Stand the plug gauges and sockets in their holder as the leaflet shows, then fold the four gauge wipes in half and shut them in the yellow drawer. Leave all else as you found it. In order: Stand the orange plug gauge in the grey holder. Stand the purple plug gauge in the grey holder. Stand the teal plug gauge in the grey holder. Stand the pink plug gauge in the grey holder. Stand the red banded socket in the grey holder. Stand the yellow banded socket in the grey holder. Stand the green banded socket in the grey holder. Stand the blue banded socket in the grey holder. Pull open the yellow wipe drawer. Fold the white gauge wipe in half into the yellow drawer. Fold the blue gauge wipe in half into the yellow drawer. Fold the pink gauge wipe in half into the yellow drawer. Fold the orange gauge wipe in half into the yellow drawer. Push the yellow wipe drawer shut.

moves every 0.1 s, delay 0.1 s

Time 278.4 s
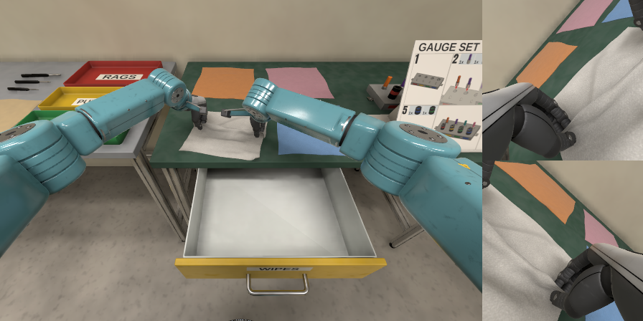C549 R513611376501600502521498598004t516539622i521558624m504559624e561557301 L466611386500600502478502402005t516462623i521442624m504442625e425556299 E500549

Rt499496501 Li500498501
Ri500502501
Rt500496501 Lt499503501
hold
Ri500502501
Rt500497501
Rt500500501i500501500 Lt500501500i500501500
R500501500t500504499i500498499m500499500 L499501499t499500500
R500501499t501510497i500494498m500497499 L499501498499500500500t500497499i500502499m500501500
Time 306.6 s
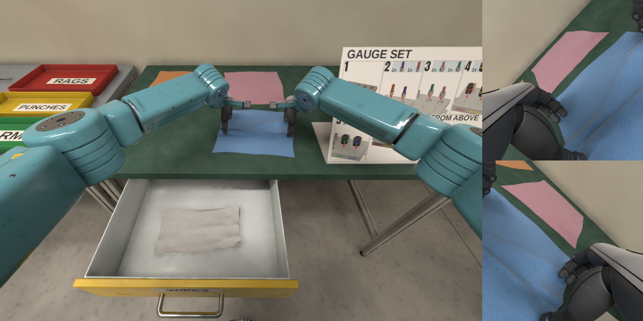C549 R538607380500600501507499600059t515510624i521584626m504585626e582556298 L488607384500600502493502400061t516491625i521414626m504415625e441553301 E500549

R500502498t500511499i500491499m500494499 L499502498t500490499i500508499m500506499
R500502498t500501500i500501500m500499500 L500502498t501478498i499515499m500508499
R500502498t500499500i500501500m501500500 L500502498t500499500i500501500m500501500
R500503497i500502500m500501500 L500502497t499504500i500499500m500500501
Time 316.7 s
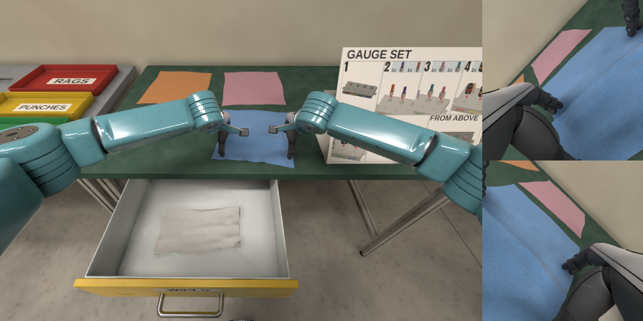C549 R537611366500600505507495600096t516491623i521603625m504606625e592560293 L486610366500600505493505400092t517502623i521395625m504395625e423557298 E500549

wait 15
Rt500503500
hold
hold
hold
Lt502505499
Rt500503501
hold
R501501501t499505503i500497500m500495500 L500502499t499493503i500504501m500505500
R501497502t499504502i500496500m500494500 L500499501t499493502i500510501m500511500
R501494503t499508501i500493500m500491500 L500497505t499495501i500513500m500513500
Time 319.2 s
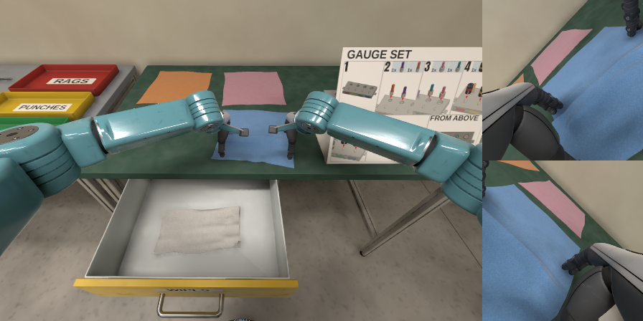C549 R537610366500600505507495600095t516492624i521600626m504603625e592560293 L486610366500600505493505400088t516500624i521398625m504398625e423556298 E500549

R501493506t499506500i500494498 L501497510t499492500i500511500m500513501
R500492507500500500500t500504500i500495499m500494501 L501498512501500500500t499499499i500510499m500511500
R500493508t500504500i500500499m500495500 L501499513t499499499i500505500m500505500
R501494508499500500500t500505500i500496500m500495500 L501500511501500500500t500498500i500504500m500504500
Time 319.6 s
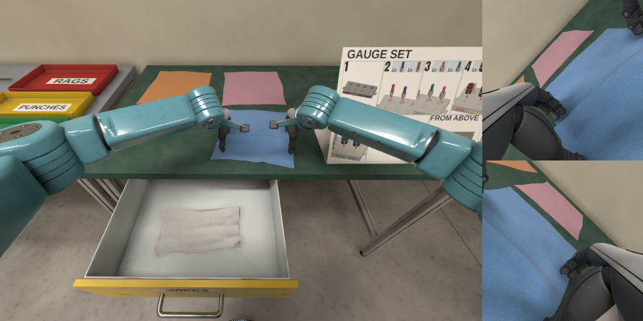C549 R537607368501600505507495600080t515499624i521592626m504595625e591559294 L486609369500600505493505400066t515494624i521413625m504414625e426556299 E500549

R501497506t500505500i500496500m500495500 L501502506t500496500i500503500
R500499505t500505500i500496500m500495500 L500503502t500499500i500501500m500501500
R499500504t500503500i500499500m500499500 L500503500t500497500i500502500m500501500
R500500504t500509500i500495500m500497500 L500503500t500499500i500499500m500500499
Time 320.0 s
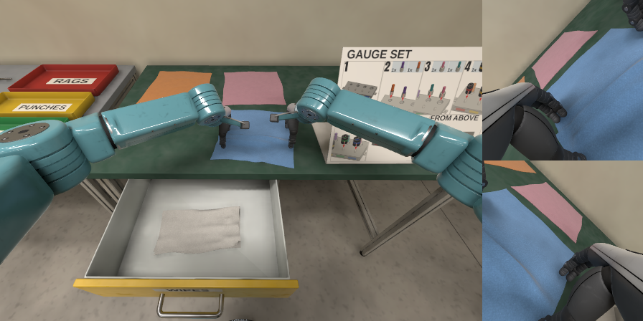C549 R538606371501600504507496600069t515505624i521588626m504588625e590558294 L487610372500600506493506400061t515492624i521416625m504416625e427556299 E500549

R501501504499500500500t500501500i501500500m500499500 L500503500m499500500
R501501504t500507500i500496500m500496500 L499503499i500499500m500499500
R501500504t499500500i500499500m500499500 L499503497
R500500503t500504500i500496500m500495500 L499503494
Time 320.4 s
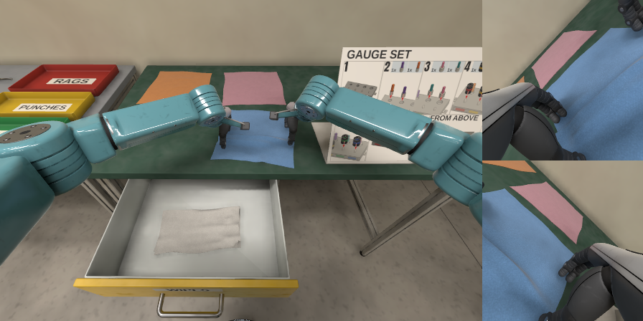C549 R538606373500600503507497600060t515510624i521585626m504586625e589558295 L487610372500600506493506400060t515490624i521416625m504415625e427556299 E500549

R500500503t500504500i500495500m500495500 L499503493
R500500503m500495500 L499503492t500503500
R500500503t500504500i500495500m500495500 L499503491t500505500
R500500503499500501500i500497500m500499500 L499503491t500507500
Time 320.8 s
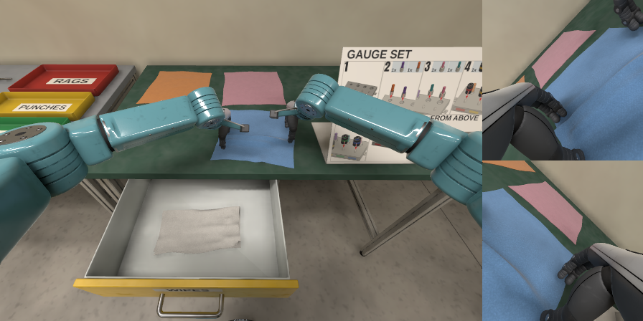C549 R538606374501600503507497600051t515514625i521580626m504581625e588558295 L487610369500600506493506400056t515486624i521416625m504415625e425557298 E500549

R500500503t501514498i500491499m500495499 L499503492t500508500
R500500504t500499500i500499500m500499500 L499503492t500509500
R500500504t500498500m500498500 L499503492
R500500503 L499503491t500509500e495499499
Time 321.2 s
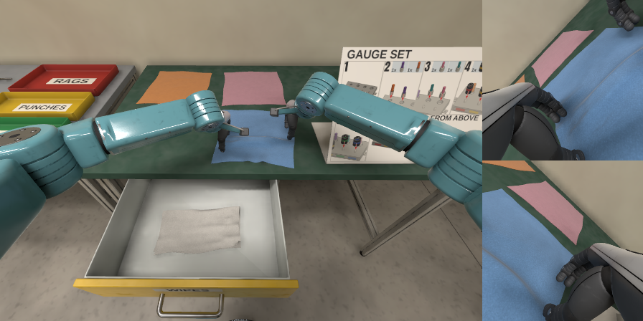C549 R538606375500600502507498600041t516520624i521575625m504577625e587557296 L486610366500600506493506400058t515488624i521416625m504415625e423557298 E500549

R501500503i500501500 L500503491t500509500
L500500493t500502501
R500500501499500500500 L499493499499500500500t501495500i500503500m500501500
L500488508498499500500t501499500i500501500
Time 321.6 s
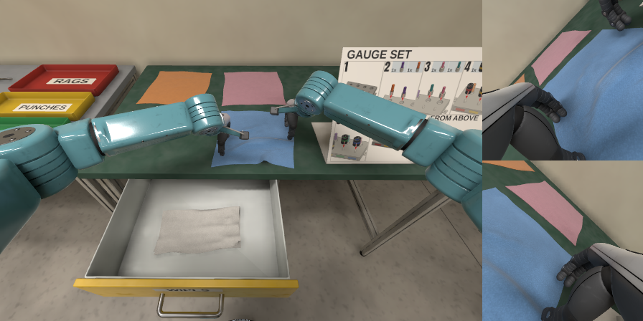C549 R538607376500600502507498600045t515517624i521577625m504577625e586557296 L486610363500600506493506400060t515490624i521416625m504415625e422556298 E500549

L502490521498500500500t500496500i500505500m500505500
L503496531498500500500t500496500i500505500m500505500
L503499535498500500500i500505500m500505500
L502499530i500502500m500501500
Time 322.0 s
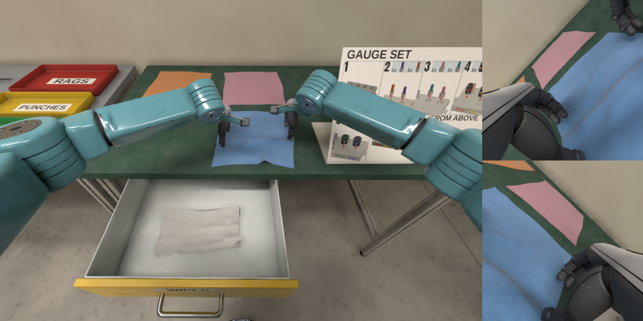C549 R538606376500600501507499600045t515517624i521577625m504577625e586557296 L487607373500600502493502400050t515485624i521421625m504420625e431554300 E500549

R500500500 L502499516500500500500t501488498i500508499m500504499
Lt500501500i500501500m500501500
L500500500t500502500m500502500
hold
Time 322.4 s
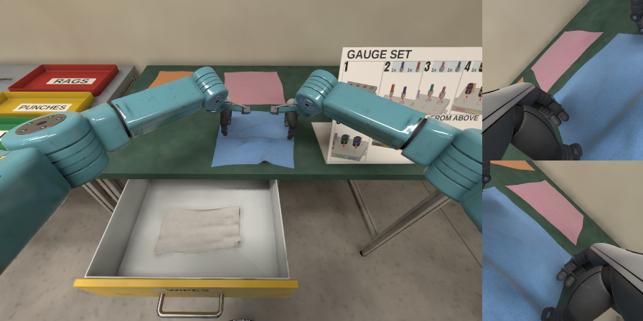C549 R538606376500600501507499600045t515517624i521577625m504577625e586557296 L488606379500600501493501400042t516480624i521425625m504423625e435553301 E500549

Rt500498500i500502500m500502500 Lt500503500i500497500m500499500
R499505498 L499505499t500503500i500497500m500498500
R497510496t500498500i500502500m500502500 L497510497
R498511497 L497511497
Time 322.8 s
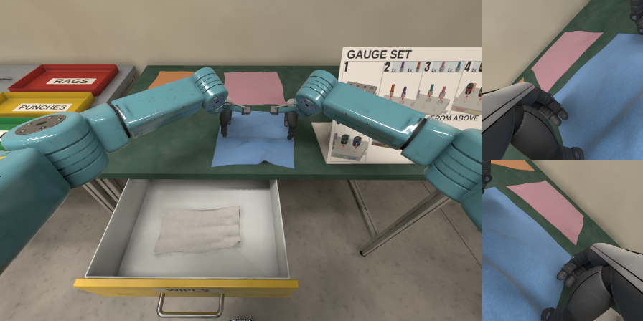C549 R538608376500600501507499600048t515515624i521578625m504578625e586558296 L487608378500600502493502400048t515485624i521421625m504422625e434555300 E500549

R499507499 L499507499
R500505500 L500505500
R500505500 L500504500
L500503500
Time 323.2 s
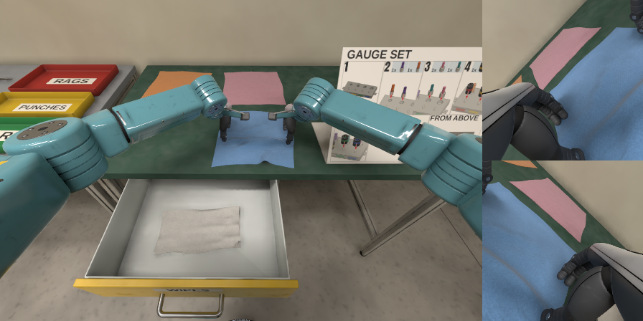C549 R537611375500600501507499600049t515515624i521579625m504579625e585559296 L487611378500600502493502400050t515485624i521421625m504421625e434556300 E500549

L500503500
hold
Lt500501501
hold
Rt500501500i500499500 Lt500499500i500501500
R500503501t500506500i500497500m500499500 Lt500494500i500503500m500501500
Rt501511499i500493499m500497500 L499503501t501489499i500507500m500503500
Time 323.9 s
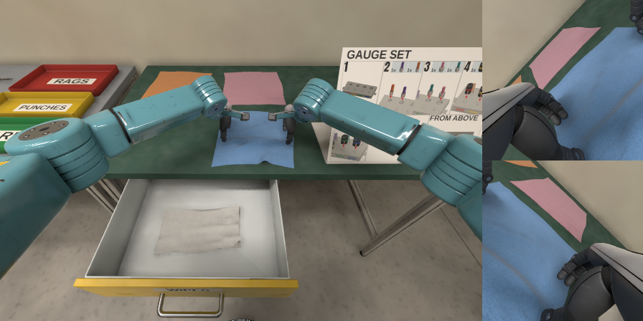C549 R537611375500600501507499600049t515515624i521578625m504579625e585559296 L487611378500600502493502400049t515485624i521421625m504421625e434556300 E500549

R500503502t501519497i500489498m500494499 L499503502t500497500i500503500
Rt502527494i499485497m500491498 L500503503t501491499i500505500m500503500
R501502503i499488498m500491498 L500503503t501481496i500510498m500506499
Rt501512497i500492499m500492499 L500503503t502471493i500516496m500508498
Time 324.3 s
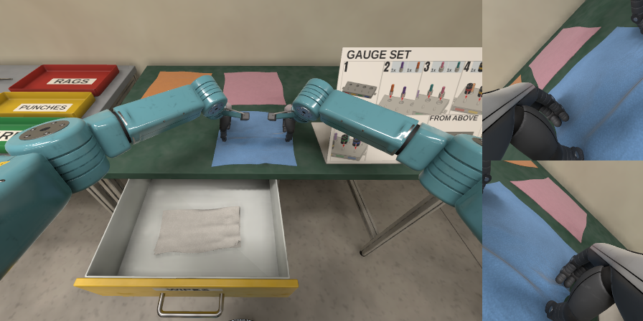C549 R537611376500600501507499600018t516536621i521564623m504573624e585560296 L487611378500600501493501400042t515483624i521427625m504425625e435556300 E500549

R500501502t500501501i500497500m500494500 Lt502473493i500514496m500509498
Rt500496503i500500501 L500502501i500510498m500508499
R500501501t500495503i500501501m500498501 L500501501t499517505i500491503m500499502
R500501501t500495502m500498501 Lt498518506i500491503m500499502
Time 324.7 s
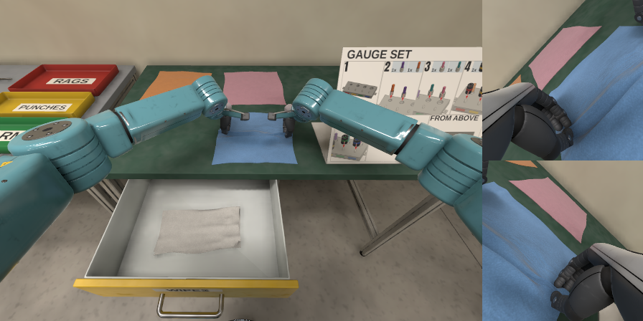C549 R537611376500600501507499600011t516538621i520561623m504567624e584559296 L487611379500600502493502400004t517456618i521441622m504434623e435556300 E500549

R500501502t499496501i500502501 L500501502t499510504i500494502m500497502
Lt500497500i500501500m500499500
Rt499496501 L500502502t501491498i500506499m500501500
R500502502t500500501i500499500m500499500 Lt501486496i500509498m500503499
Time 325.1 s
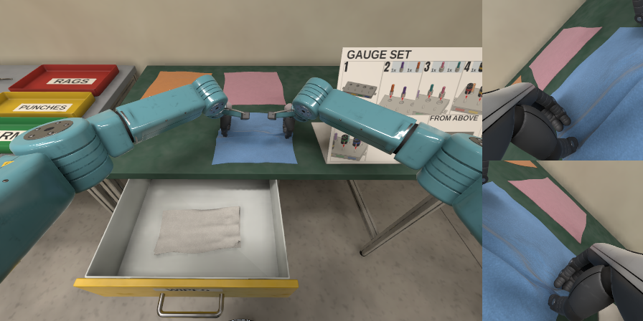C549 R537611377500600501507499600014t516535623i521562624m504565624e584559296 L487611380500600502493502400019t515469623i521436624m504433624e436556301 E500549

Rt500505499i500496499m500497500 L500502503t502484495i499509498m500505499
R500502502t501512496i500493498m500496499 Lt502483493i499511496m500506498
R501502502t502517494i500490497m500494498 L500501502t501488496
Rt501513496 Lt501490496i500508497m500504499
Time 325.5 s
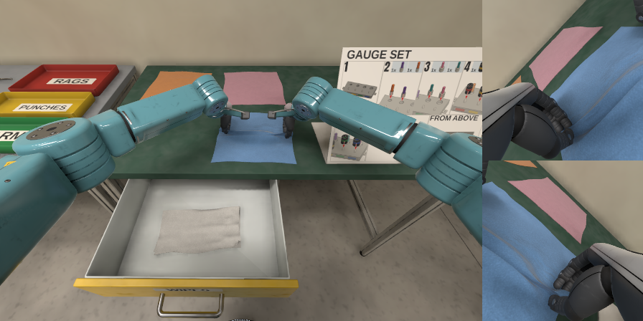C549 R537611378500600501507499600006t516539622i521559624m504562624e583559296 L487611380500600502493502400001t516457620i520443623m504439623e437556300 E500549

Rt501507498i500494498 Lt501491497i500507498m500502500
Rt501504499i500495499m500498500 Lt501493498i500507498
Rt500502499i500496499 Lt500496499i500505499m500501500
Rt500500501i500497500m500499501 Lt500498500i500504499m500501500
Rt500498501i500499500m500500501 Lt500500501i500503500m500500501
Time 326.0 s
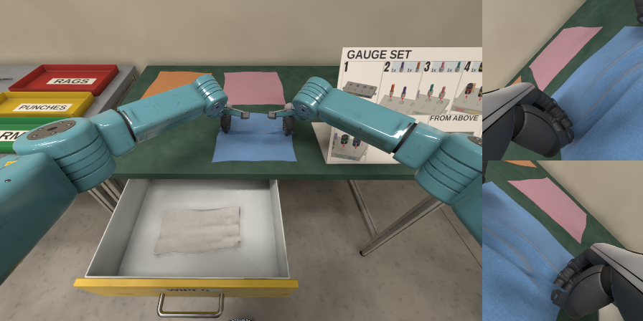C549 R538611378500600501507499600001t516542621i521557624m504559624e583559297 L487611381500600502493502400001t516457621i521442624m504439623e437556301 E500549

Rt499496502i500501501m500501501 Lt499503501i500501500m500499501
R500502501t499496502 Lt499503501i500500501
L500503500
R500503500t500501500i500499500m500499500 Lt500497499i500502499m500501500
Ri500498500 L500503499t501494498i500504498
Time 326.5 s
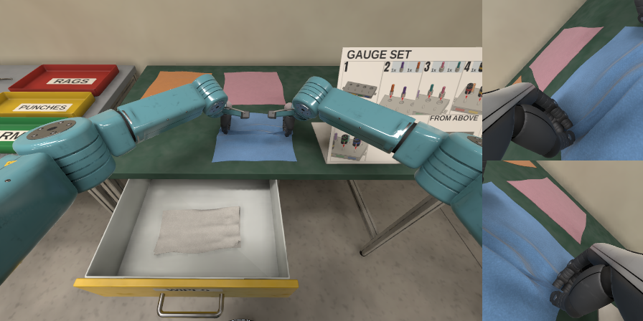C549 R538611378500600501507499600003t516541623i521557624m504559624e583559297 L487611381500600502493502400004t515460622i521443624m504439624e437556301 E500549

Rt500507498i499495498m500497499 L500503498t502487495i500508497m500504499
Rt501512495i499491496m500495498 Lt502482492i499512495m500506498
R500502499t502520491i499486494m501492497 L500502498t502481491i499514494m500507497
Rt503521490i499485493 L500502498t502480491e497497501
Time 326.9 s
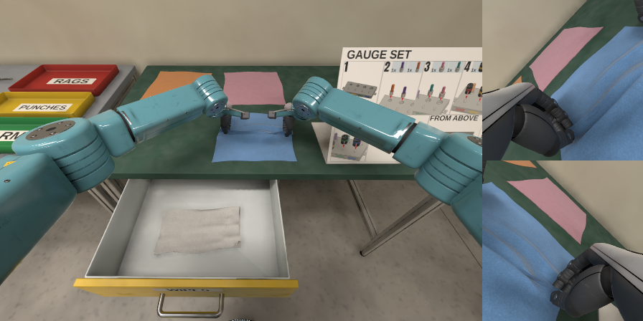C549 R537611378500600501507499600000t516542622i521556624m504556624e583559297 L487611380500600502493502400000t516457622i521443624m504441624e436556301 E500549

hold
Rt503521490 L500501498i499515494
R501501500i500484493m500495498 Li499516494m501506498
Rt503521490 Lm501507498
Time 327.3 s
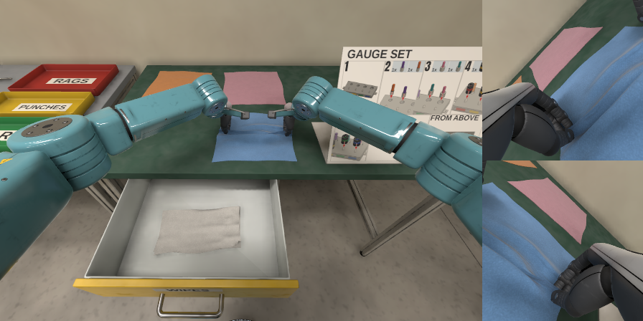C549 R537611378500600501507499600000t515542622i519556624m505555623e584559296 L487611380500600502493502400000t516457622i521442624m504441623e435555301 E500549

Lt503480491
Lt503479490i499517493
Lm500507497
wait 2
R501497500 L500498500
R501494500e502493501 L500494500
R500491500m500495498 L500491500t502478490
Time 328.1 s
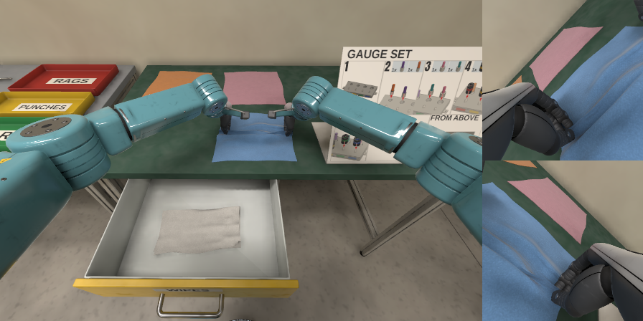C549 R538610377500600501507499600000t514542622i518556624m505555623e584558296 L487610379500600502493502400000t516457622i522443625m505442624e435554301 E500549

R499489500 L501489499
R499487499 L501487499
R500484499 L500484498
R500482499 L500482498i498518492
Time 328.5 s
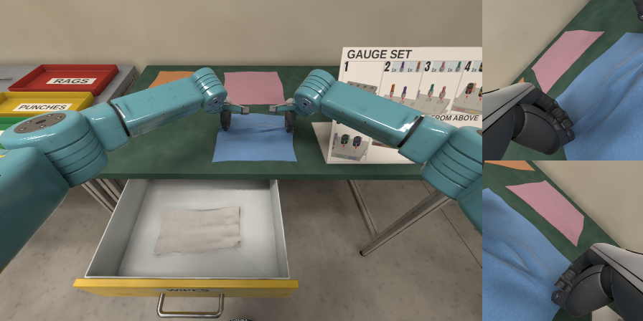C549 R537605377500600501507499600000t514542622i518556624m504554623e585556297 L487605379500600502493502400000t516457623i522443625m504442624e434552301 E500549

R500482499 L500482498
R499482498 L501483498
R499484498 L500484498
R499490499 L500490498
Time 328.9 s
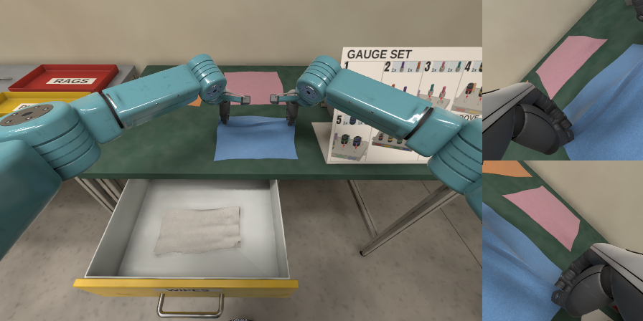C549 R537598377500600501507499600000t514542622i518556624m504554623e586553297 L487598378500600502493502400000t515457623i519442625m504442624e433549301 E500549

hold
R500500500 L500500500m500507497
hold
hold
hold
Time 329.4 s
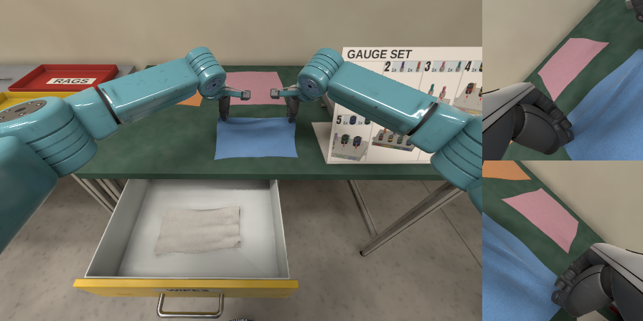C549 R537596376500600501507499600000t514542622i518556624m504554623e586552297 L487596378500600502493502400000t515457623i519442625m504443624e432548301 E500549

hold
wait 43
R499491498500499500500 L499490496499499500500
R498481495500498500500 L498481493499498500500
R498475493500497500500 L498475491500498500500
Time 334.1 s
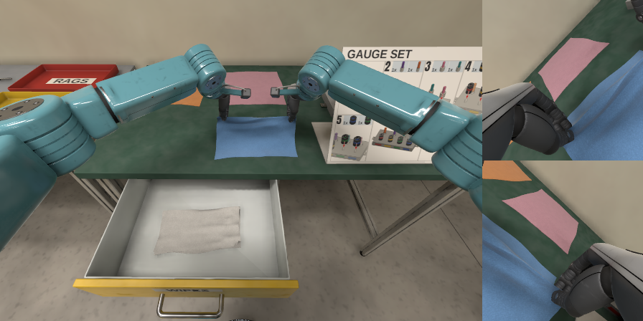C549 R537592375500600501506499600000t514542622i518556624m504554623e587551297 L487592376500600501494501400000t515457623i519443625m504443624e431547301 E500549

R498476493499497500500 L498477491500497500500
R498477494499498500500 L498477491499497500500e494486500
R497478493499498500500 L497477491e493485500
R495481488 L494482487499499500500
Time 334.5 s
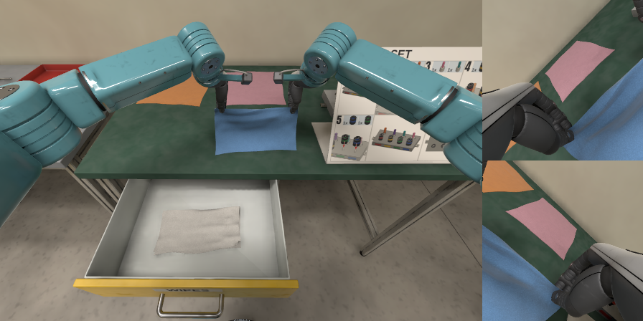C549 R536583373500600501502499600000t514542622i518556624m504554623e588547297 L486583373500600501498501400000t515457623i519443625m504443624e428541301 E500549

R491487483e505492499 L491488482
R489490481 L489490481
R489490480 L489489481
R490490480 L490490480
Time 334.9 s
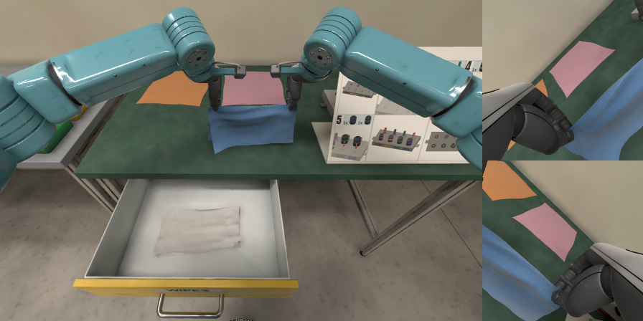C549 R532578365500600501502499600000t514542622i518556624m504554623e590544297 L482578365500600501498501400000t515457623i519443625m504443624e420540300 E500549

R489491480 L489491479
R485495477 L485496477
R481500475 L481500475
R479503474 L479503474
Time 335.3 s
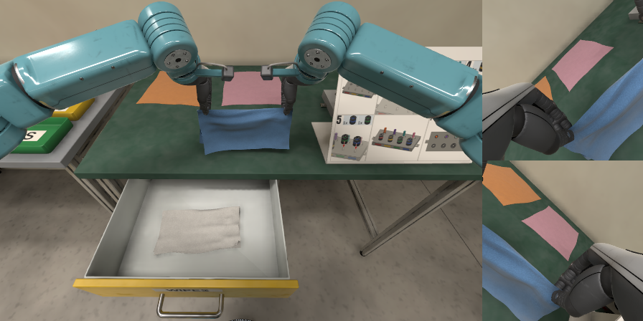C549 R526575355500600501502499600000t514542622i518556624m504554623e589544297 L476576355500600501499501400000t515457623i519443625m504443624e411540297 E500549

R479504473 L480503474e473500487
R479504473 L479503473
R478503473 L479503473
R478503473e488499504 L479503474
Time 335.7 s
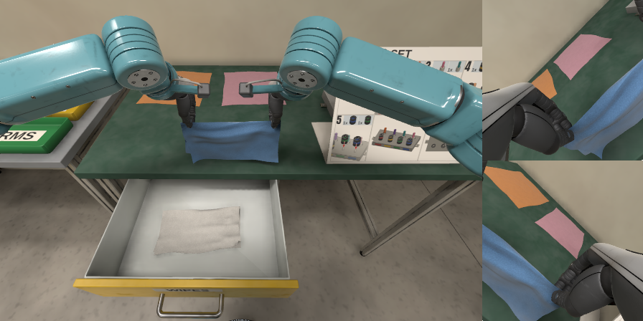C549 R517577344500600501502499600000t514542622i518556624m504554623e586545299 L467577344500600501498501400000t515457623i519443625m504443624e399540290 E500549

R480503475 L481503476
R488502484 L488502484
hold
L500501500
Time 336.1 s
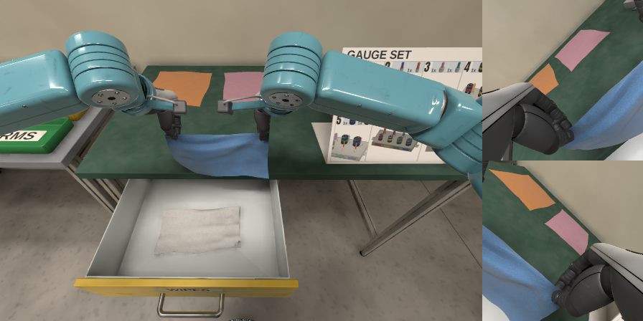C549 R512578337500600501502499600000t514542622i518556624m504554623e582546300 L462578337500600500498500400000t515457623i519443625m504443624e393541286 E500549

hold
hold
hold
B499501500
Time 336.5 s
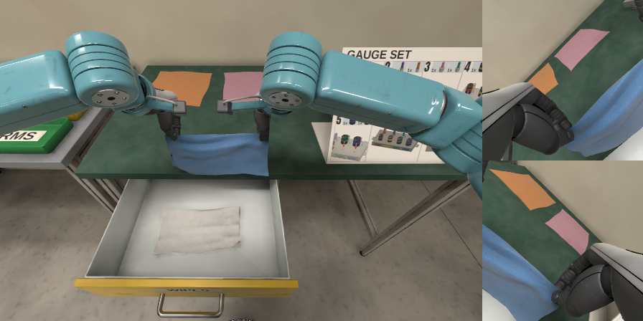C549 R512578337500600500502500600000t514542622i518556624m504554623e582545300 L462578337500600500498500400000t515457623i519443625m504443624e393541286 E500549

B494507500
B484518500
B474529500
B470535500
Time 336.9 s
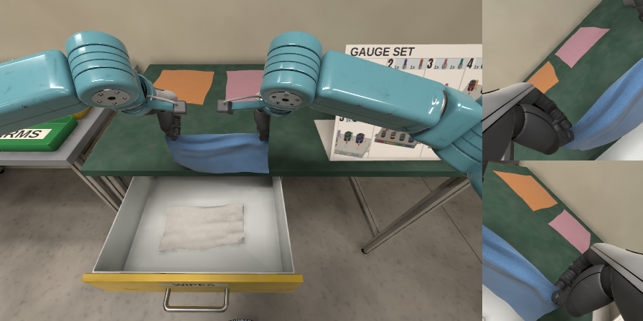C549 R512578337499600500502500600000t514542622i518556624m504554623e582545299 L462578337500600500499500400000t515457623i519443625m504443624e393541286 E500549

B472533500
B480524500
B491510500
hold
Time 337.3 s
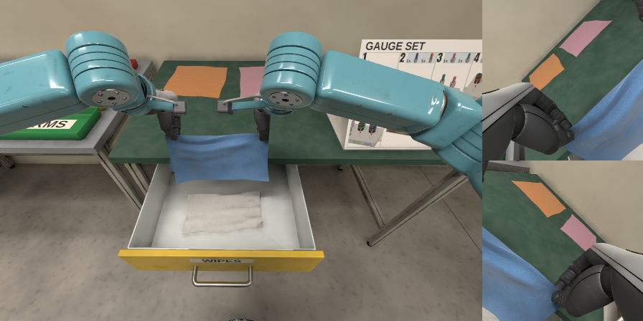C549 R512578337500600500502500600000t514542622i518556624m504554623e583546300 L462578337501600500498500400000t515457623i519443625m504443624e394541287 E500549

hold
hold
hold
hold
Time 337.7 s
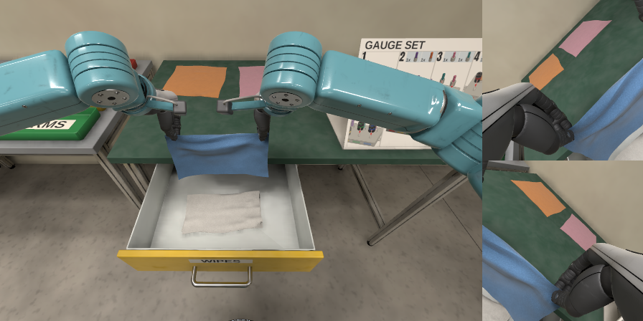C549 R512578337500600500502500600000t514542622i518556624m504554623e582545300 L462578337500600500498500400000t515457623i519443625m504443624e393541286 E500549

hold
hold
hold
hold
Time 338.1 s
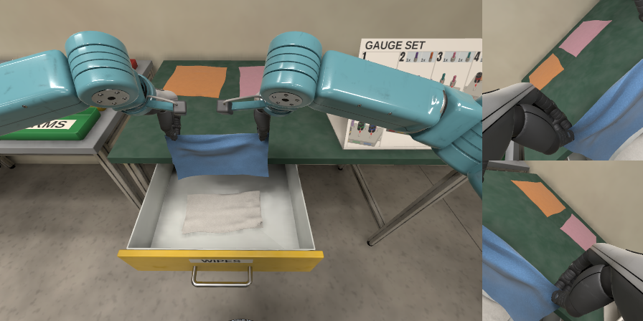C549 R512578337500600500502500600000t514542622i518556624m504554623e582545300 L462578337500600500498500400000t515457623i519443625m504443624e393541286 E500549

hold
hold
hold
hold
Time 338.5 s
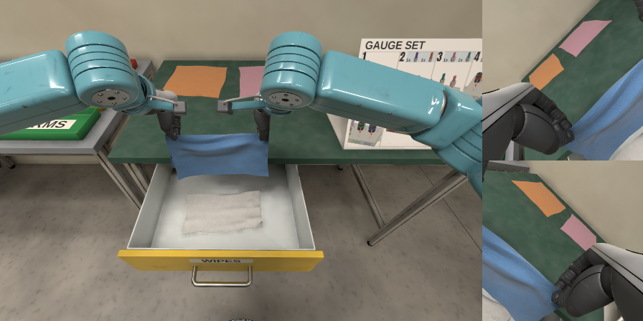C549 R512578337500600500502500600000t514542622i518556624m504554623e582545300 L462578337500600500498500400000t515457623i519443625m504443624e393541286 E500549

hold
hold
hold
hold
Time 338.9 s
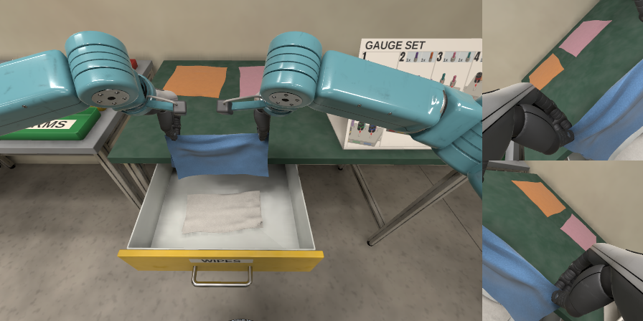C549 R512578337500600500502500600000t514542622i518556624m504554623e582545300 L462578337500600500498500400000t515457623i519443625m504443624e393541286 E500549

hold
hold
hold
hold
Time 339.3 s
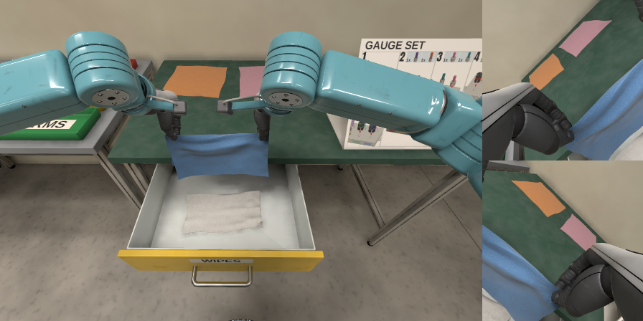C549 R512578337500600500502500600000t514542622i518556624m504554623e582545300 L462578337500600500498500400000t515457623i519443625m504443624e393541286 E500549

hold
hold
hold
hold
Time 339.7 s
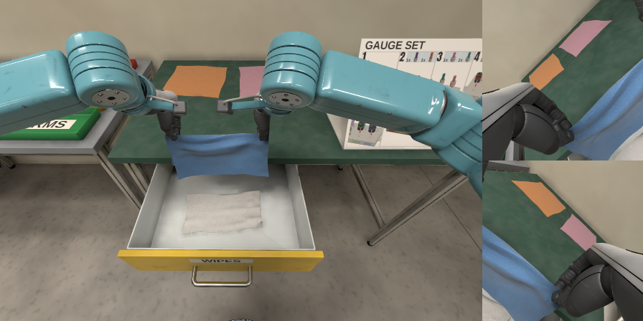C549 R512578337500600500502500600000t514542622i518556624m504554623e582545300 L462578337500600500498500400000t515457623i519443625m504443624e393541286 E500549

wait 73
R500509494500499500500 L500509494
R499519488 L499519488
R499524484500498500500 L499524484500501500500
R499524484 L499523484
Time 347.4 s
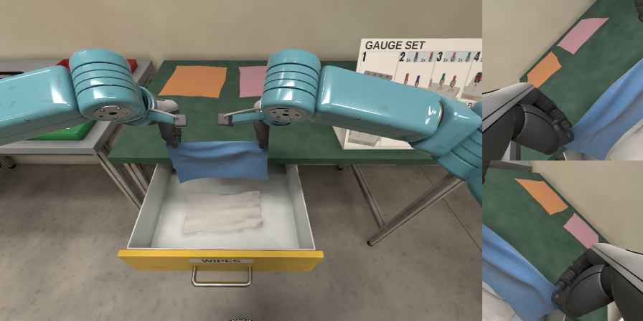C549 R511584333500600500500500600000t514542622i518556624m504554623e583549299 L461584333500600500498500400000t515457623i519443625m504443624e391544284 E500549

R499523485500498500500 L499523484
R499524485 L499524485
R499524485499498500500 L499523485500501500500
R499523484499498499500 L499523485
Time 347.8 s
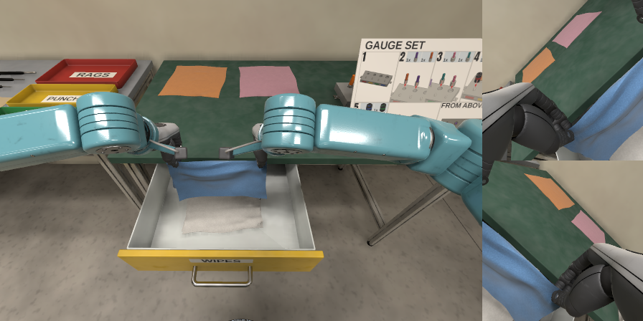C549 R511594327500600500497500600000t514542622i518556624m504554623e585556297 L461594327500600500497500400000t515457623i519443625m504443624e389550282 E500549

R500520483e502509497 L499520483
R500518481e502508497 L500518481
R500516481 L500517480
R500516481 L500517480e498506496
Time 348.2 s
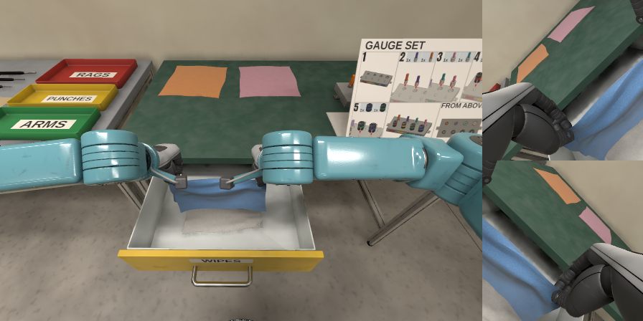C549 R511602320500600500497500600000t514542622i518556624m504554623e585560296 L461602319500600500497500400000t515457623i519443625m504443624e388554279 E500549

R500517480 L500516481
R500516480 L500516481
R500516480 L500516480
R499516481 L500516481
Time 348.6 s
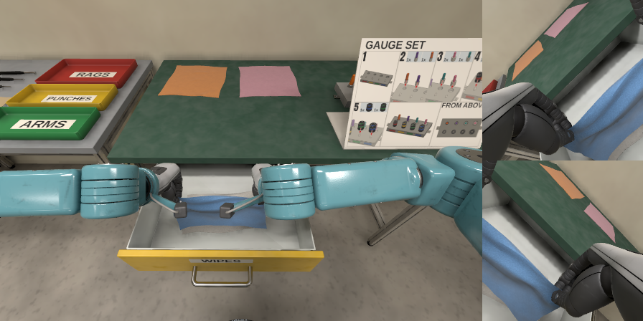C549 R511609311500600500497500600000t514542622i518556624m504554623e585565294 L461609311500600500497500400000t515457623i519443625m504443624e387557277 E500549

R500516484 L500515485
R500514489 L500514488
R500513491 L500513490
R500513492e500505497 L500513492
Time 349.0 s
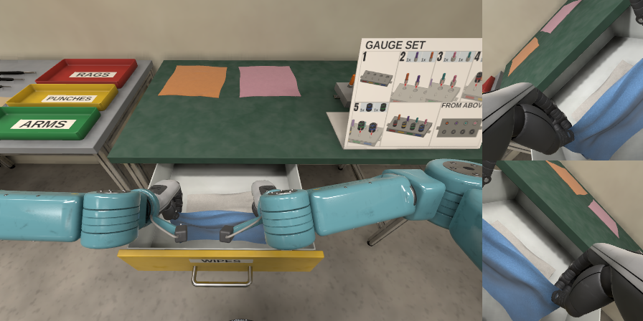C549 R511615306500600500497500600000t514542622i518556624m504554623e584569292 L461615305500600500497500400000t515457623i519443625m504443624e387561275 E500549

R500512499e502502498 L500513500
R500511508e503501498 L500512508
R500511513e503501499 L500511513
R501511514e503501499 L500511514
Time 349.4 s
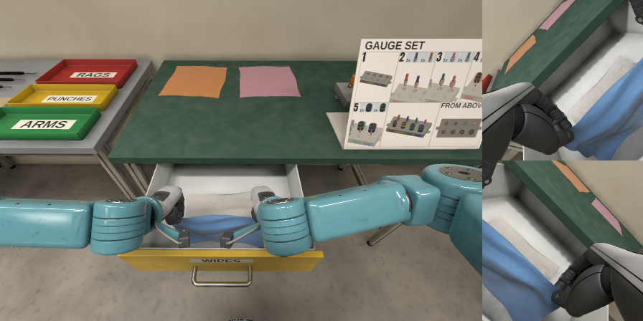C549 R511620308501600500497500600000t514542622i518556624m504554623e585570291 L461620308500600500497500400000t515457623i519443625m504443624e387563274 E500549

R500512515e503501499 L500512514
R500513515e502502498 L500513515
R500514515e501502498 L500514515
R500514515e501502499 L500514515
